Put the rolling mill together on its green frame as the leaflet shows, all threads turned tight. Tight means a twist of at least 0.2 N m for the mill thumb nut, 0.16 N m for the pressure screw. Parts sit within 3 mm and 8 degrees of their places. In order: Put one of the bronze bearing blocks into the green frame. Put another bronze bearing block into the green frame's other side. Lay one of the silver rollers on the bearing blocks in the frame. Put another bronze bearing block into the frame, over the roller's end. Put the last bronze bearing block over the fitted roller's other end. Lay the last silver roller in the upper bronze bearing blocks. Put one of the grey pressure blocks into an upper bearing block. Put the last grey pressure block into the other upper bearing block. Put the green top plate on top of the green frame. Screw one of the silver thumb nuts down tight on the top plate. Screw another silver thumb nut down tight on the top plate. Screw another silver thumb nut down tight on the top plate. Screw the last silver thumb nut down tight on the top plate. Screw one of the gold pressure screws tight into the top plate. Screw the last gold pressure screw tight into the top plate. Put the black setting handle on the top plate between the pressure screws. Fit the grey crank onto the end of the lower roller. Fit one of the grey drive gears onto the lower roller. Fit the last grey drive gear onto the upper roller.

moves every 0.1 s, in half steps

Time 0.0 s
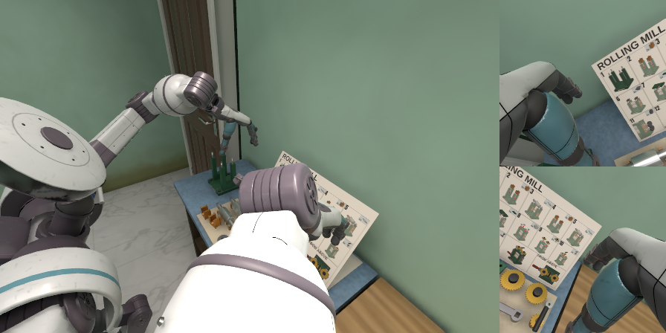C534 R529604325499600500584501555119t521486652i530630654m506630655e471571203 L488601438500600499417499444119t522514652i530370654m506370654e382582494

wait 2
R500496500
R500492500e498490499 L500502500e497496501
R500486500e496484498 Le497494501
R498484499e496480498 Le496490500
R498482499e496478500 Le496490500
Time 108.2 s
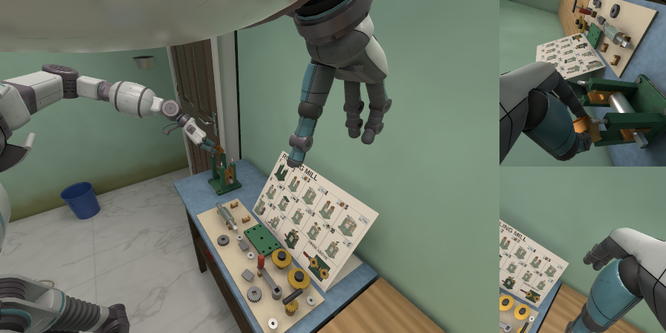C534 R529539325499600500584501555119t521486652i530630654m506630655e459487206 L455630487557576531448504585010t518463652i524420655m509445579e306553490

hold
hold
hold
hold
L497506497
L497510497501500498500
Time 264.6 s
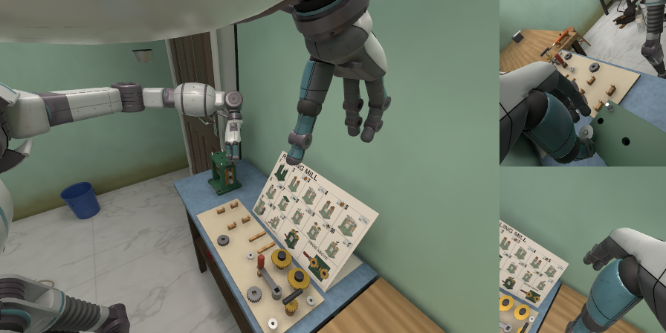C534 R529538325499600499584501555119t521486652i530630654m506630655e459487206 L479632469500600497489503599037t519473654i534417654m509416654e372568486

L501502498t502487498
L500498511503502499500t502487498e502490501
L499496522506494501500t502486498
L498496519506454501500t502488498
L497498507502410501500e405490527
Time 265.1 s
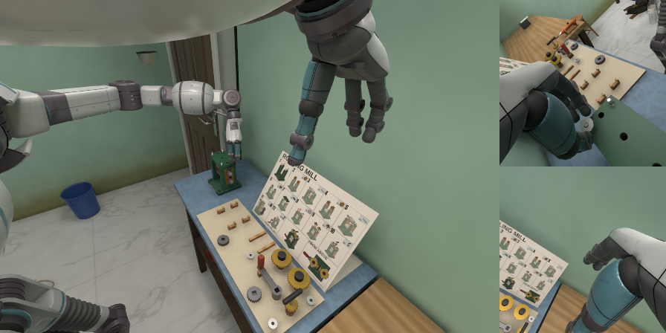C534 R530539325499600500584501555119t521486652i530630654m506630655e458487206 L479632472499600501471499596024t520461652i533417654m509416654e369566487

L493500501499394497500t501497499e388484531
L492496499499402497500t503499500
L495500498500410496500t503501500e416474517
L500498496500420496500t502503500e435464513
L500498496500430496500t500505501
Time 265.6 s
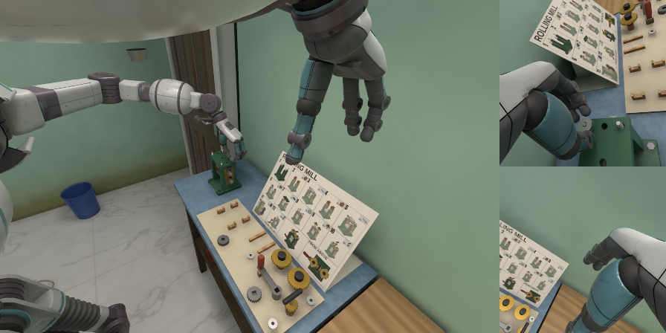C534 R529538325499600500584501555119t521486652i530630654m506630655e458488206 L478632472499600500411499546025t522462652i533417654m509416654e348560493

L500500496499436497500t499505501
L496500498499436497500t499505501e474470504
L496500498501436498500e486466502
L499498497502438496500
L500500496501440498500
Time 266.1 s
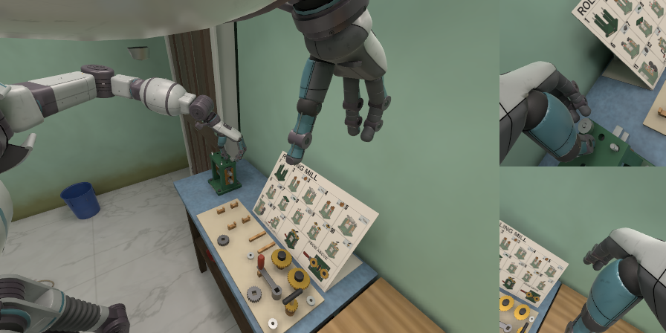C534 R529538325500600500584501555119t521486652i530630654m506630655e458487206 L478632472500600499400500494031t521467653i533417654m509416654e343553494

L499502497501438498500e504504500
L500500500503430499500
L503498499503422499500
L503498499503416499500e551512494
L503500497503404499500
